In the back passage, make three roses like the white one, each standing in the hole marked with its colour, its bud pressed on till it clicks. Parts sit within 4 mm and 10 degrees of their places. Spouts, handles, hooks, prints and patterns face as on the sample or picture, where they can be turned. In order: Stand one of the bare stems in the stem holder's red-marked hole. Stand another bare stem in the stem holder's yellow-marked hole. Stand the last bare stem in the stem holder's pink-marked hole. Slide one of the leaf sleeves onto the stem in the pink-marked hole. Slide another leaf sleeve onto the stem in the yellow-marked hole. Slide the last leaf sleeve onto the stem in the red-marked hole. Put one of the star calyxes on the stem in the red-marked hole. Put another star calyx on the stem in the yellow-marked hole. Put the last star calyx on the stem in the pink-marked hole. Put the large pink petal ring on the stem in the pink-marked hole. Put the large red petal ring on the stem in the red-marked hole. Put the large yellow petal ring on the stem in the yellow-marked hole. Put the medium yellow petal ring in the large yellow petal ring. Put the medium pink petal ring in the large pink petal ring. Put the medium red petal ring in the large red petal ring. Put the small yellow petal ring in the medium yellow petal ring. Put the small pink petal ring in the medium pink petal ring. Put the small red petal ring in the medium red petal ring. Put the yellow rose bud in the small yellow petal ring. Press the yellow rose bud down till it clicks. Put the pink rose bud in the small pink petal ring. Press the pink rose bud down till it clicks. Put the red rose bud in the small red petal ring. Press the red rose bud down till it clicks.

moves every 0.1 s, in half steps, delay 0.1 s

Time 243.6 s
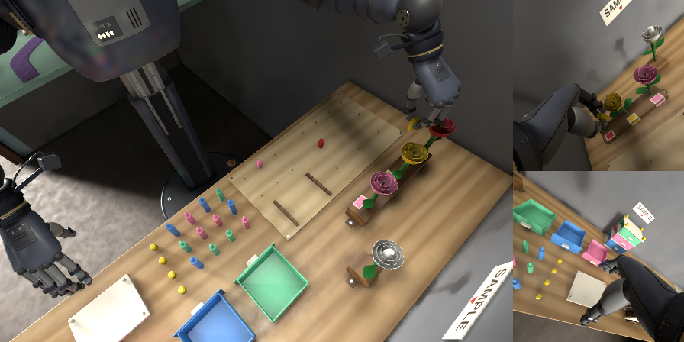C559 R396632285500600500554500416096t515488623i521606624m504606625r487607622l472604602e304567318 L579626355500600500446500584009t515467625i524442626m506443626r490458557l478458551e532596445

L506500495
hold
L500498500
hold
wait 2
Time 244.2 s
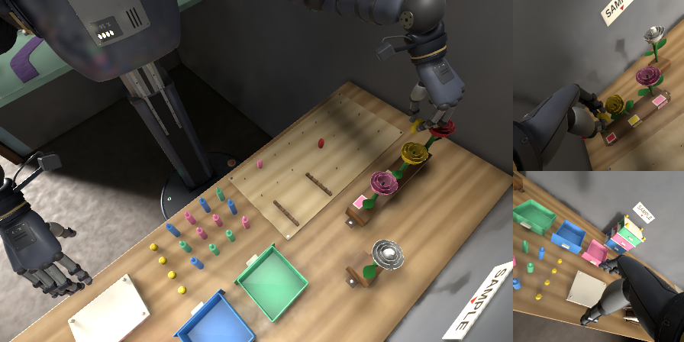C559 R396632285500600500554500416096t515488623i521606624m504606625r487607622l472604602e304567318 L580625354500600500446500584009t515467625i524442626m506443626r490458557l478458551e532596444

hold
hold
Lt499491498i499505498m500505498r500499500
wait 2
L500500496
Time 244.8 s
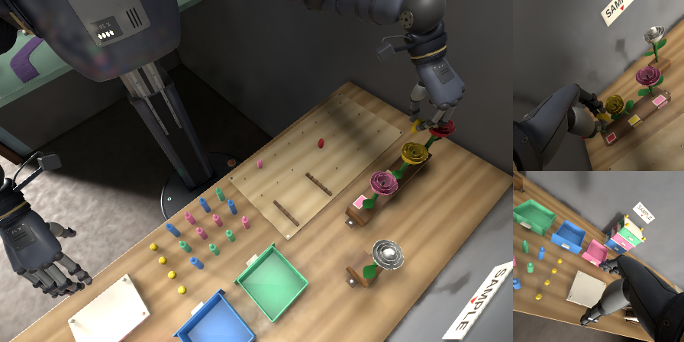C559 R396632285500600500554500416096t515488623i521606624m504606625r487607622l472604602e304567318 L580625354500600500446500584010t514467625i524443625m506443626r490457557l478458551e532596444

L500500489
L498502477
L498502466
L497504460
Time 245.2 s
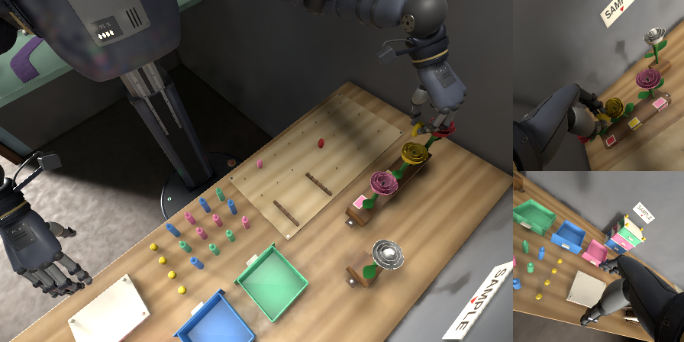C559 R396631285500600500554500416096t515488623i521606624m504606625r487607622l472604602e304567318 L580626351500600500446500584010t514467625i524443625m506443626r490457557l478458551e532597441

L498506461
L498506472
L500508485
L500512496
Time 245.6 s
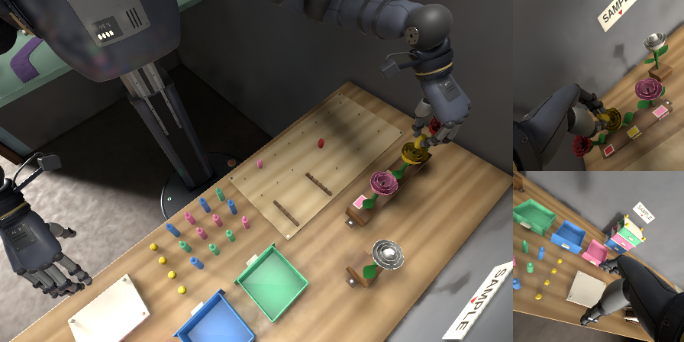C559 R396632285500600500554500416096t515488623i521606624m504606625r487607622l472604602e304567318 L580627344500600500446500584010t514467625i524443625m506443626r490457557l478458551e532598434

L500514500
L500516500
L500516500t501490497i499503499
L500516500
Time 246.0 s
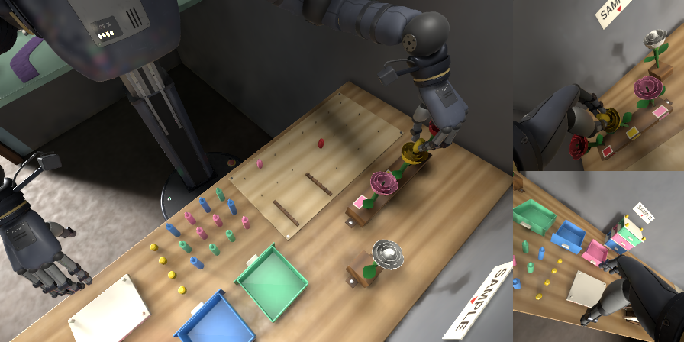C559 R396632285500600500554500416096t515488623i521606624m504606625r487607622l472604602e304567318 L580630343500600500446500584010t514467625i524443625m506443626r490457557l478458551e531599433

L500516500
L500514500
L499512498
L499508498
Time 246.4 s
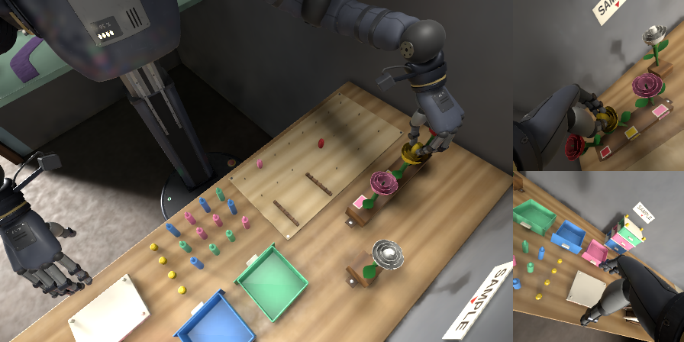C559 R396632285500600500554500416096t515488623i521606624m504606625r487607622l472604602e304567318 L580634343500600500446500584009t515467625i524442625m506442626r490457557l478458551e531600433

hold
hold
hold
hold
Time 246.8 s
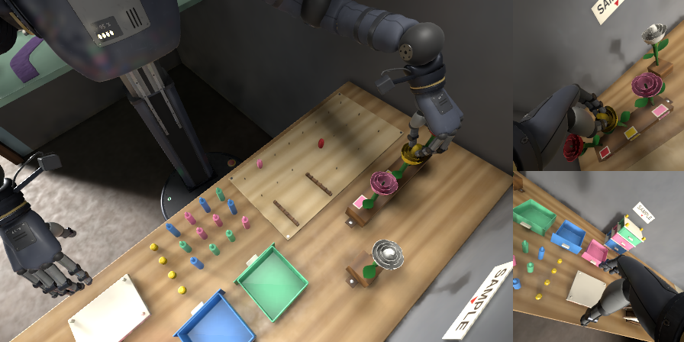C559 R396632285500600500554500416096t515488623i521606624m504606625r487607622l472604602e304567318 L580634343500600500446500584009t515467625i524442625m506442626r490457557l478458551e530600433

hold
Lt501495499i499502499m500503499
Lt499500500i500501500m500501500
Lt500502500i500499500m500498500
Lt500503500i500497500m500497500
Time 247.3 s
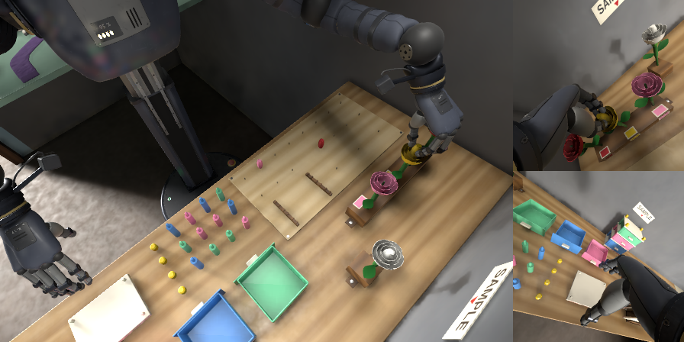C559 R396632285500600500554500416096t515488623i521606624m504606625r487607622l472604602e304567318 L580634343500600500446500584012t514469625i524442626m506442627r490457557l478458551e530600433

Lt500503500i500496500m500496500
Lt500505500i500493500m500492500r500501502l500501501
Lt500502499i500495500m500494499r500502503l500500503
Lm500497499r500503505l500501503
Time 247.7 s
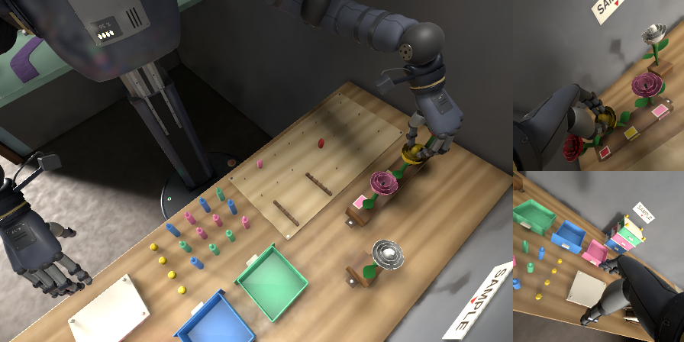C559 R396632285500600500554500416096t515488623i521606624m504606625r487607622l472604602e304567318 L580634343500600500446500584023t514473625i524436625m506435626r490458558l478459552e530600433

Lr500501506l501502506
hold
L500496500r500499503l500500503
L500486500r500500502l500500502
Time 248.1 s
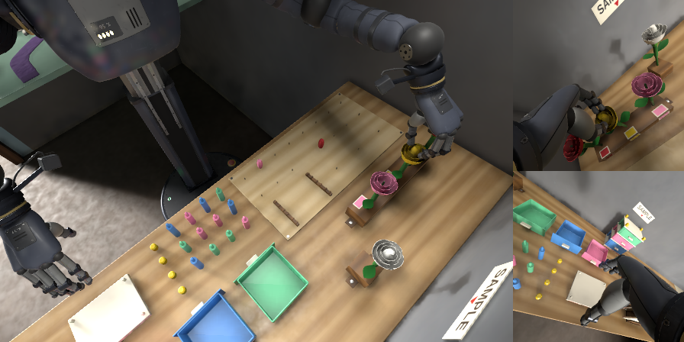C559 R396632285500600500554500416096t515488623i521606624m504606625r487607622l472604602e304567318 L580634343500600500446500584023t515472624i524435625m506434626r490459564l478461558e530600433

L501478497
L504474494
L505480491r500500501l501500501
L507490490
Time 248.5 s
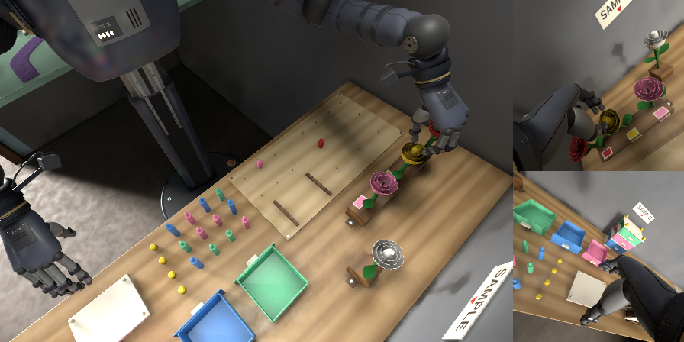C559 R396632285500600500554500416096t515488623i521606624m504606625r487607622l472604602e304567318 L580629342500600500446500584023t515472624i524435625m506434626r490460565l478461559e531599431

L505496491
hold
hold
hold
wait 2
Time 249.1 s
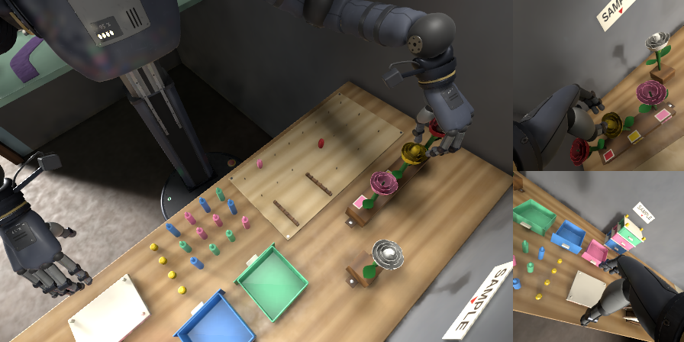C559 R396632285500600500554500416096t515488623i521606624m504606625r487607622l472604602e304567318 L581629341500600500446500584023t515472624i524435625m506434626r490459566l479461560e532598430

L504504494499500503500
L508510490
L507512490
L503514497
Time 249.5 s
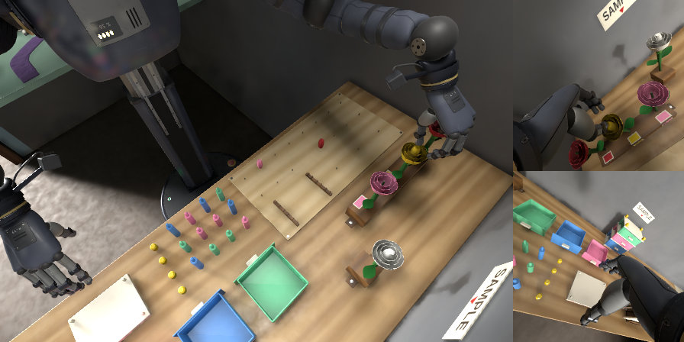C559 R396632285500600500554500416096t515488623i521606624m504606625r487607622l472604602e304567318 L582630339499600499446500584023t515472624i524435625m506434626r490459566l479461560e531598428

L498514501
L496514502
L498516501t500500501
L500522500
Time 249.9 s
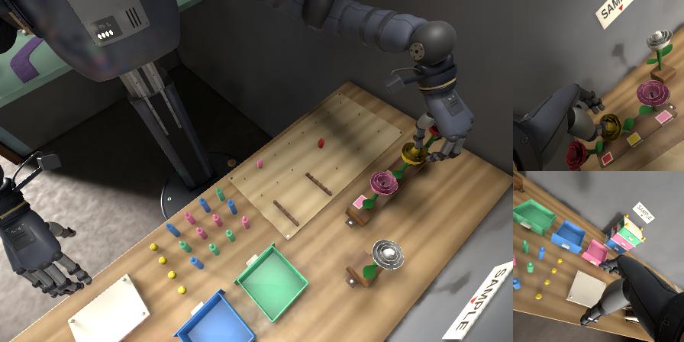C559 R396631285500600500554500416096t515488623i521606624m504606625r487607622l472604602e304567318 L582632339499600499446500584022t515471624i524435625m506434626r490459566l479461560e531599428

L503528501t500501501
L503532501t500503501
L501532502t499506502
Lt499508502
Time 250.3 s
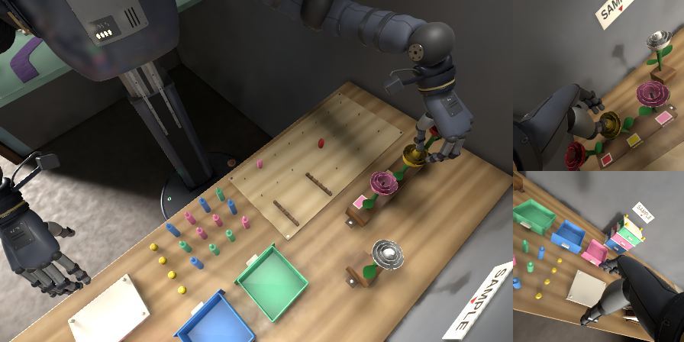C559 R395631285500600500554500416096t515488623i521606624m504606625r487607622l472604602e304567318 L582632339499600498446501584016t516466623i524435625m506434626r490459566l479461560e531599427

L503532503t499510503
Lt498511503
Lt498512503
L501524502t498512503
L503514501t498513502
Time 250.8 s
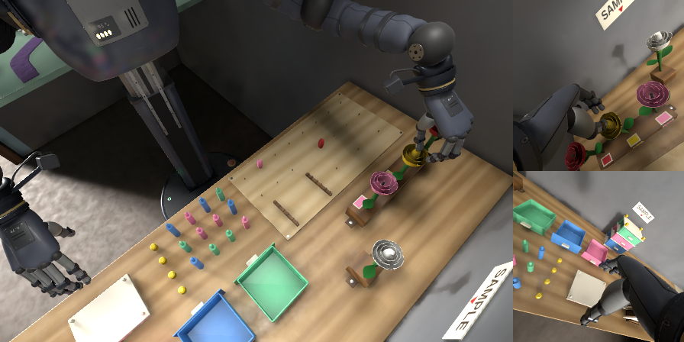C559 R395632285500600500554500416096t515488623i521606624m504606625r487607622l472604602e304567318 L581632339499600499446501584021t516470624i524435625m506434626r490459566l479461560e531599427

L504502500
L503492503
L495488513t499502500
L487488524t500496500
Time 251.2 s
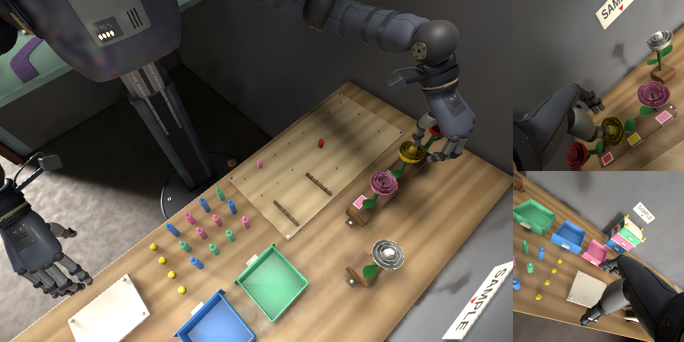C559 R396632285500600500554500416096t515488623i521606624m504606625r487607622l472604602e304567318 L582631340499600500446499584030t514480626i524435625m506434626r490459566l479461560e531599428

L484492523t501493499
L490496516t501493499
L496500506
hold
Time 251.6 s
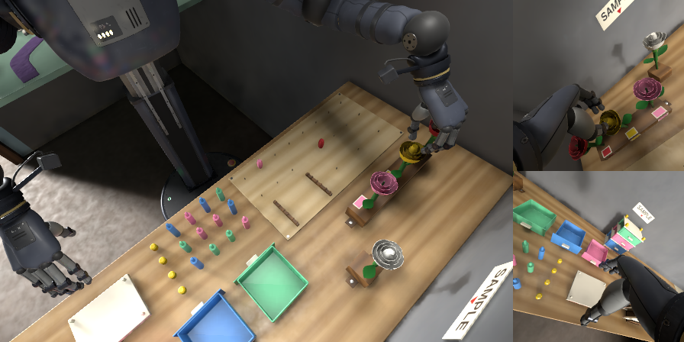C559 R396631285500600500554500416096t515488623i521606624m504606625r487607622l472604602e304567318 L579629343499600499446500584023t515473625i524435625m506434626r490459566l479461560e531599433

L500502500
hold
hold
hold
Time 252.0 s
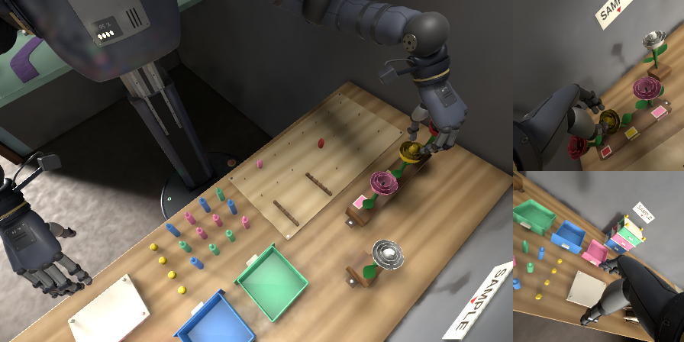C559 R396631285500600500554500416096t515488623i521606624m504606625r487607622l472604602e304567318 L579630343499600499446500584023t515472625i524435625m506434626r490459566l479461560e531599433

hold
L498510505502500499500
L495518509501500497500
L497522508
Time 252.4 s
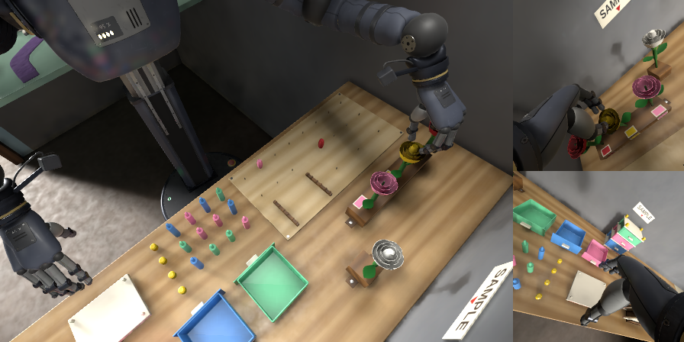C559 R396632285500600500554500416096t515488623i521606624m504606625r487607622l472604602e304567318 L579632344500600500446500584023t515472625i524435625m506434626r490459566l479461560e531600434

L500520504
L500512500
hold
hold
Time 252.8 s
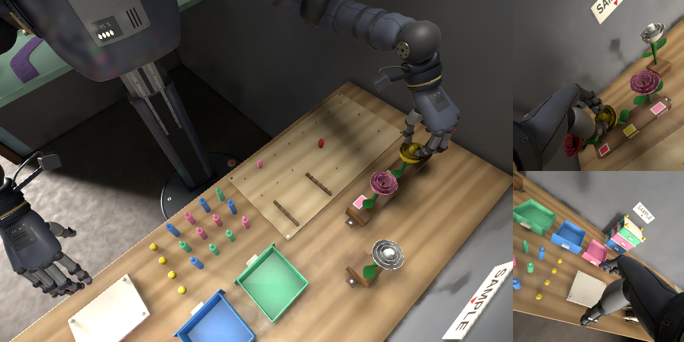C559 R396632285500600500554500416096t515488623i521606624m504606625r487607622l472604602e304567318 L579634345500600500446500584023t515472625i524435625m506434626r490459566l479461560e530601435

hold
Lt500496500i500504500m500505500
Lt500495500i500505500
Lt500495500i500505500m500506500
Lt500495500i500506500m500506500
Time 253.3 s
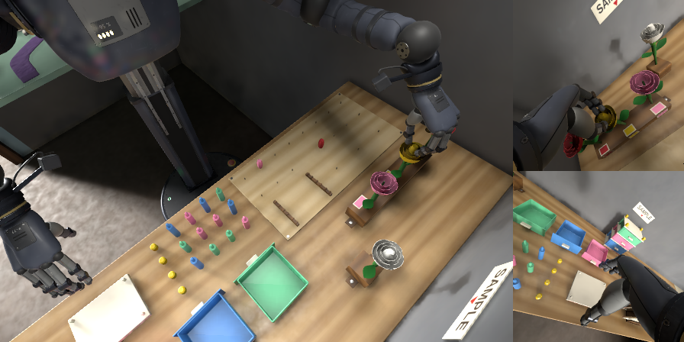C559 R396631285500600500554500416096t515488623i521606624m504606625r487607622l472604602e304567318 L579634345500600500446500584017t515470625i524438626m506438626r490459566l479461560e530601435

Lt500495500i500505500m500506500
Lt500495500i500506500m500506500
Lt500499499i500501499m500501499
Lt500494498i499502499m500503498r500500499l500500499
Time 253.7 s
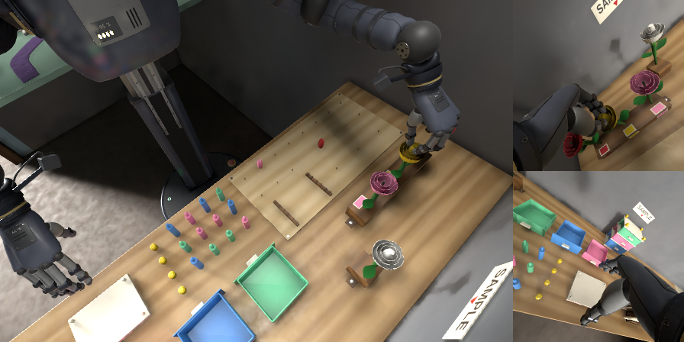C559 R396632285500600500554500416096t515488623i521606624m504606625r487607622l472604602e304567318 L579634344500600500446500584007t515466625i524443626m506444626r490459566l479461560e530601435

Lt500492498i499502499r500500497l500500497
L502496499i499503499
L501492497r500500497
L502490495t500494498m500504498r500500497l500500498
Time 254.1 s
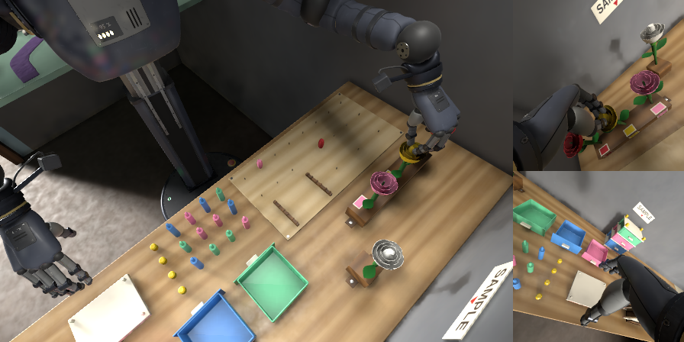C559 R396632285500600500554500416096t515488623i521606624m504606625r487607622l472604602e304567318 L579634344500600500446500584007t515465625i524443626m506443626r490459563l479461557e530600434

L503490492l501499498
hold
Lr500499498l500499498
hold
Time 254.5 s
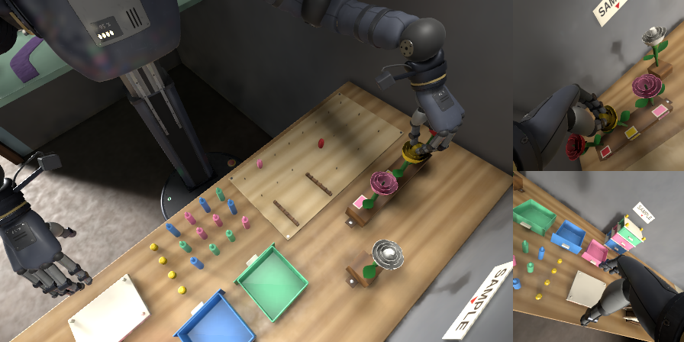C559 R396632285500600500554500416096t515488623i521606624m504606625r487607622l472604602e304567318 L579632343500600500446500584007t515465625i524443625m507443626r490459560l479459554e531600433

hold
L498504501
L498508501
L498508501
L500506500
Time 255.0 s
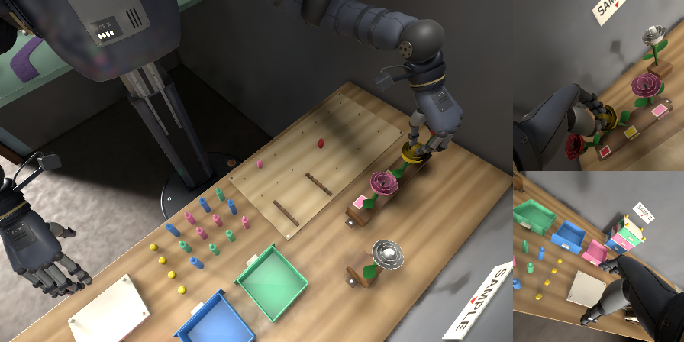C559 R396632285500600500554500416096t515488623i521606624m504606625r487607622l472604602e304567318 L579633343500600500446500584007t515465625i524443625m507443626r490459559l478459554e530600433

L500504500
L500504500
hold
hold
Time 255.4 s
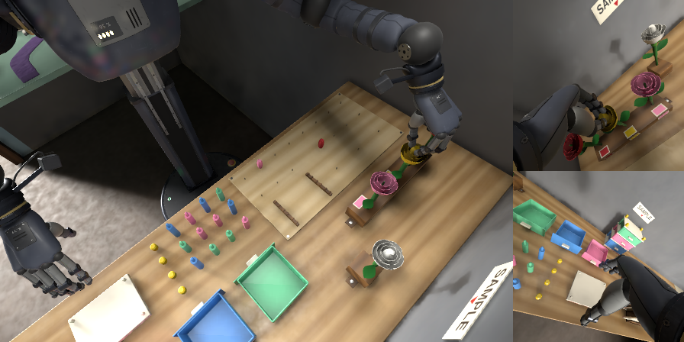C559 R396632285500600500554500416096t515488623i521606624m504606625r487607622l472604602e304567318 L579634343500600500446500584007t515465625i524443625m507443625r490459559l478459554e530601433

Lt500497499i500501499m500502499
Lt500499500i500499500m500500501
Lt500501500i500498500m500498500
Lt500503500i500497500m500497500
Lt500504500i500496500m500496500
Lt500507500i500493500m500492500r500500502l500500501
Lt500504500i500495500l500500502
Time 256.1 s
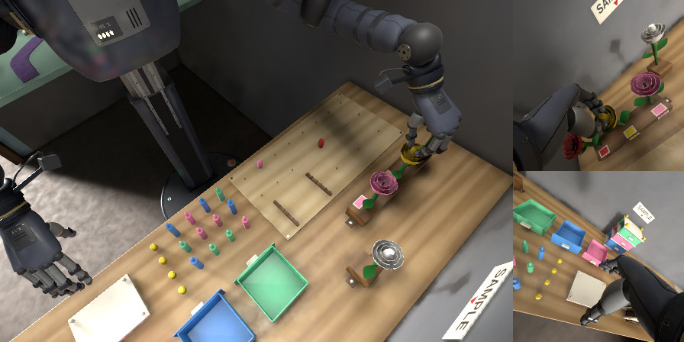C559 R396632285500600500554500416096t515488623i521606624m504606625r487607622l472604602e304567318 L579635343500600500446500584016t515470625i524438625m507439626r490459560l478459554e530601433

Lm500494500
Lm500499500r500500502l500500502
Lr500500502
L500494500r500500502l500500502
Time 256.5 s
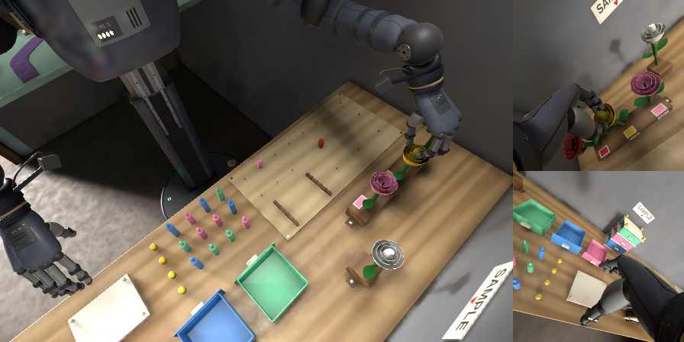C559 R396632285500600500554500416096t515488623i521606624m504606625r487607622l472604602e304567318 L579635343500600500446500584022t515472625i524435625m507434626r490459563l478459556e530601433

L500484500r500500502
L501474497r500500502
L504472494l500500501
L507480490r500501501
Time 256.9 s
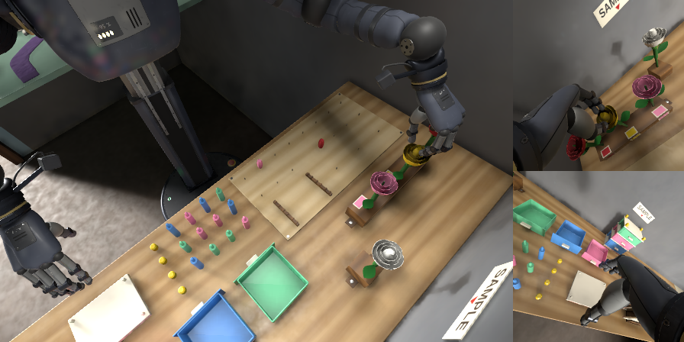C559 R396631285500600500554500416096t515488623i521606624m504606625r487607622l472604602e304567318 L580630343500600500446500584022t515472625i524435625m507435625r490459565l478459558e531599432

L506490489r500501501
L505498491l501501501
L503498497
hold
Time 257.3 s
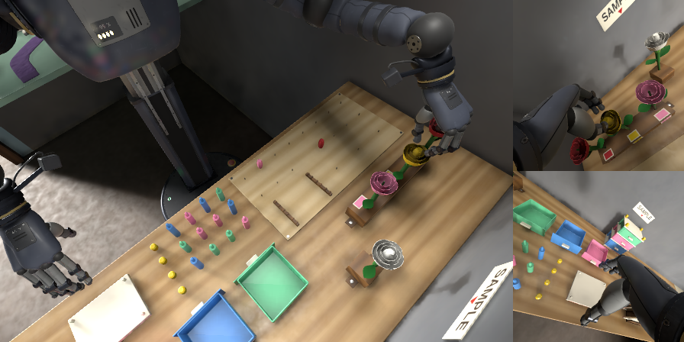C559 R396632285500600500554500416096t515488623i521606624m504606625r487607622l472604602e304567318 L581629341500600500446500584022t515472625i524435625m507435625r490460566l479460559e531599430

hold
Ll500501501
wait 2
L507504490
L513506481501500502500
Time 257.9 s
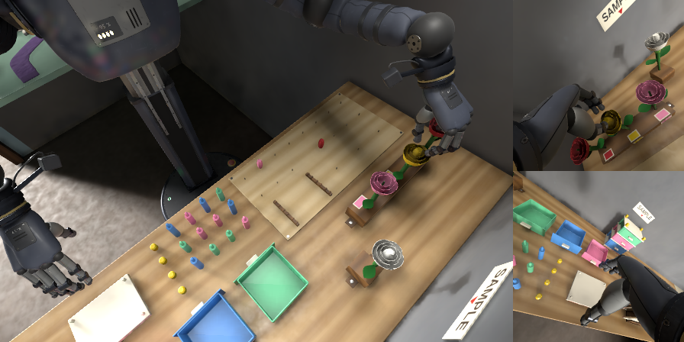C559 R396632285500600500554500416096t515488623i521606624m504606625r487607622l472604602e304567318 L581629341500600500446500584022t515472625i524435625m507435625r490460566l478461560e531599430

L511510482
L506514489
L501514497
L499508503
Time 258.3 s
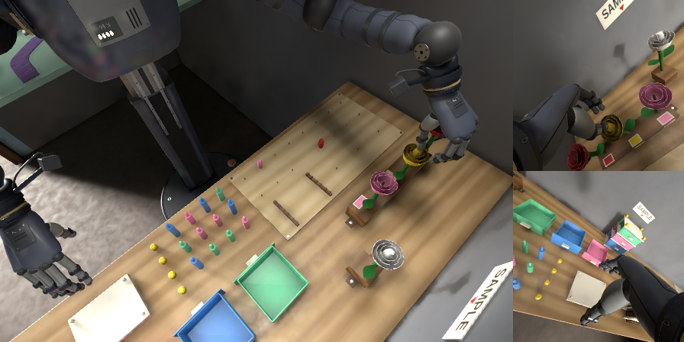C559 R396632285500600500554500416096t515488623i521606624m504606625r487607622l472604602e304567318 L583631338499600500446499584022t515472625i524435625m507435625r490460566l478461560e531599426

L498504505
L496504506
L498502505
L499500503
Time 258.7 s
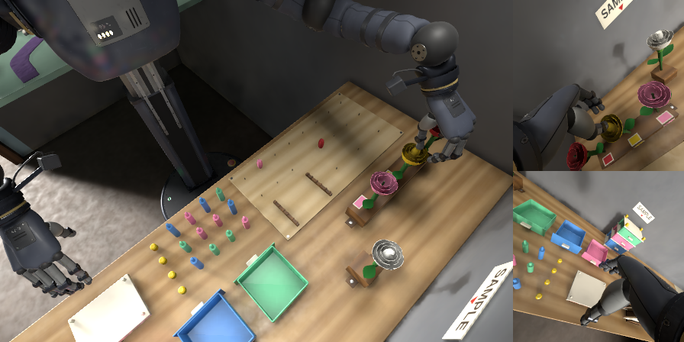C559 R396632285500600500554500416096t515488623i521606624m504606625r487607622l472604602e304567318 L582631339499600500446500584022t515471625i524435625m507435625r490460566l478461560e531599427

L501496502
L501492502
L500486500
L500484500
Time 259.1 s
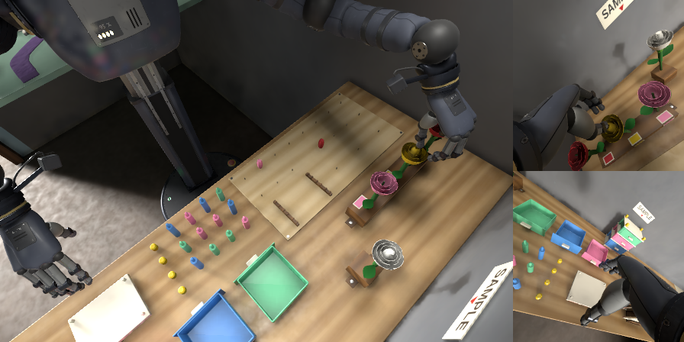C559 R396632285500600500554500416096t515488623i521606624m504606625r487607622l472604602e304567318 L582630339499600500446499584022t515472625i524435625m507435625r490460566l478461560e531598427

L500488500
hold
hold
hold
hold
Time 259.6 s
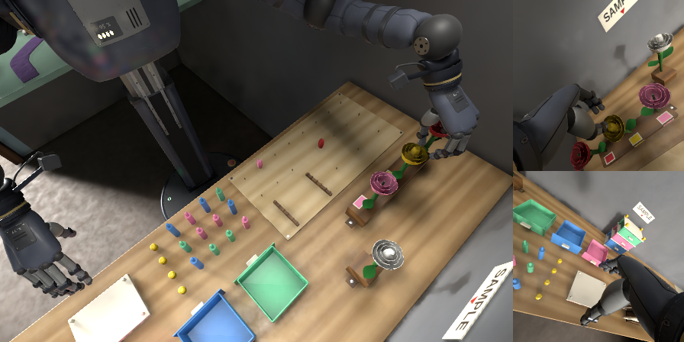C559 R396632285500600500554500416096t515488623i521606624m504606625r487607622l472604602e304567318 L582629339499600500446499584022t515472625i524435625m507435625r490460566l478461560e532598427

L490496511t500503500i500497500m500497500
L476492524
L456492540
L438496548500502500500
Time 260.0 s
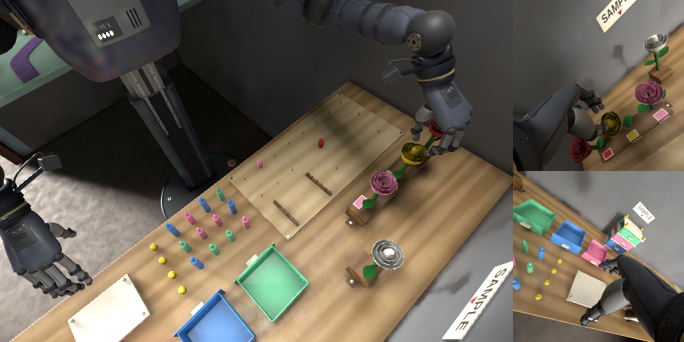C559 R396632285500600500554500416096t515488623i521606624m504606625r487607622l472604602e304567318 L577627343500600500446500584027t515474625i524432625m507432625r490460566l478461560e531599434

L420508545500504500500
L408518535500506500500
L403528529501506502500
L403532524501506502500
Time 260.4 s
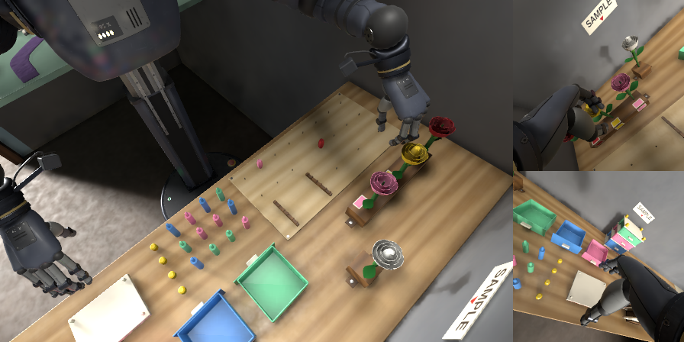C559 R396631285500600500554500416096t515488623i521606624m504606625r487607622l472604602e304567318 L558631351500600500449500586028t515475625i524432625m507432626r490460566l478461560e528601448

L403534524501508502500
L405536523500508500500
L407538522498506501500
L406540521499506503500
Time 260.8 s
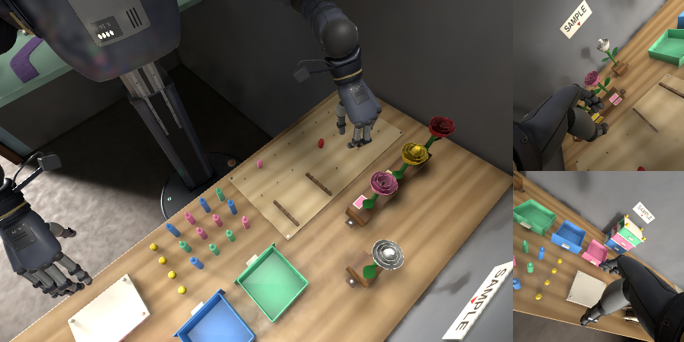C559 R396632285500600500554500416096t515488623i521606624m504606625r487607622l472604602e304567318 L538638356500600499453501588028t515475625i524432625m507432626r490460566l478461560e523605457

L406542521501506502500
L408542520502506499500
L408544520500508500500
L407546518500508500500
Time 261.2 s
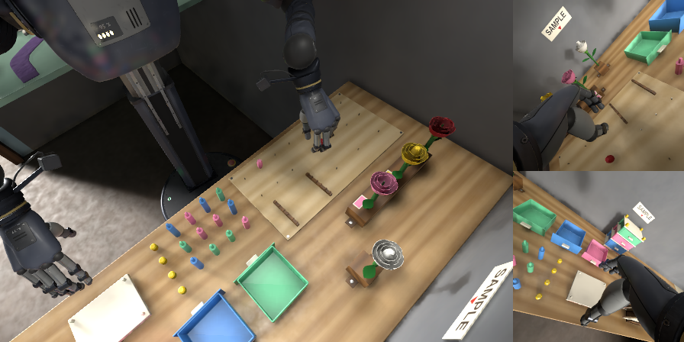C559 R396632285500600500554500416096t515488623i521606624m504606625r487607622l472604602e304567318 L518647360500600499458501591028t515475625i524432625m507432626r490460566l478461560e516610462

L408546520500506500500
L409544517500506500500
L412546518500506500500
L415546517501506502500
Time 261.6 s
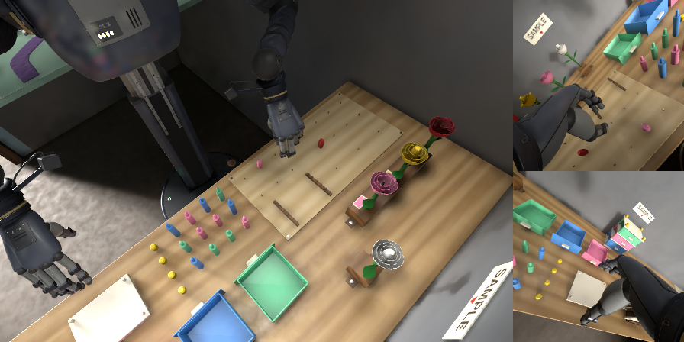C559 R396632285500600500554500416096t515488623i521606624m504606625r487607622l472604602e304567318 L498657364500600499462501592028t515475625i524432625m507432626r490460566l478461560e506617465

L430542514
L448536511500502500500
L467528509
L483516506
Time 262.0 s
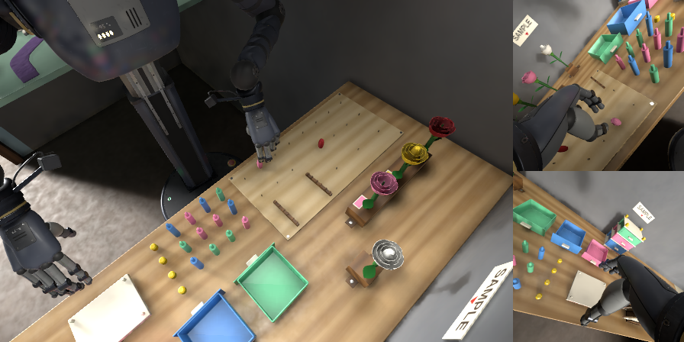C559 R396632285500600500554500416096t515488623i521606624m504606625r487607622l472604602e304567318 L486665366500600500464500593028t515475625i524432625m507432626r490460566l478461560e499621467

L492506501
L498502501
hold
hold
hold
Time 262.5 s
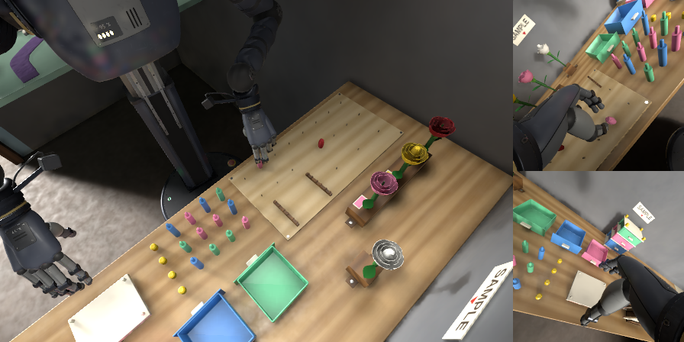C559 R396632285500600500554500416096t515488623i521606624m504606625r487607622l472604602e304567318 L485666366500600500464500593028t515475625i524432625m507432626r490460566l478461560e497622468

L502512499
L503526501
L501536502
L501540502
